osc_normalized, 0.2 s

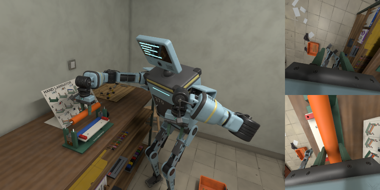R 636 -179 172, 0 0 -100, 49 -87 -1, 39. L 380 338 221, 0 0 -100, 51 -86 0, 48. Base. Camera 927 744 719, -57 -71 -41, -79 61 5

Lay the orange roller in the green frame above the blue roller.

[0.003, -0.013, -0.128, 0.007, -0.001, 0.000, 0.46, 0.000, 0.000, 0.000, 0.000, 0.000, 0.000, 0.12, 0.000, 0.000, 0.000]
